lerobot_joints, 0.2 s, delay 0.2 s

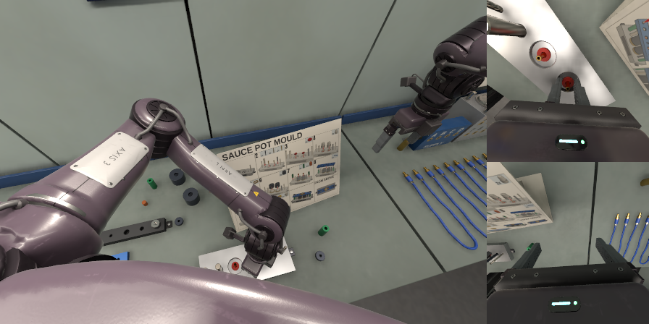R joints 116 33 -136 68 -70 31 93, 599 -331 1132, 0 0 -100, 48 -88 0, 110. L joints 77 6 -119 110 -65 -23 84, 254 0 902, 0 0 -100, 95 -31 0, 23. Torso joints 878. Base. Camera 128 14 1579, 57 13 -81, 21 -98 0
{"right_j1.pos": 116.4, "right_j2.pos": 32.9, "right_j3.pos": -135.6, "right_j4.pos": 67.6, "right_j5.pos": -69.9, "right_j6.pos": 31.5, "right_j7.pos": 93.0, "right_grip.pos": 100, "left_j1.pos": 76.8, "left_j2.pos": 6.3, "left_j3.pos": -119.5, "left_j4.pos": 110.3, "left_j5.pos": -65.0, "left_j6.pos": -23.0, "left_j7.pos": 84.2, "left_grip.pos": 21, "t1.pos": 877.8, "forward.pos": 0.0, "left.pos": 0.0, "turn_left.pos": 0.0}

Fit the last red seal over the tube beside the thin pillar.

{"right_j1.pos": 116.4, "right_j2.pos": 32.9, "right_j3.pos": -135.6, "right_j4.pos": 67.5, "right_j5.pos": -69.9, "right_j6.pos": 31.5, "right_j7.pos": 93.0, "right_grip.pos": 100, "left_j1.pos": 76.8, "left_j2.pos": 6.2, "left_j3.pos": -119.4, "left_j4.pos": 110.2, "left_j5.pos": -65.1, "left_j6.pos": -22.8, "left_j7.pos": 84.3, "left_grip.pos": 57, "t1.pos": 877.8, "forward.pos": -0.1, "left.pos": -0.1, "turn_left.pos": 0.0}
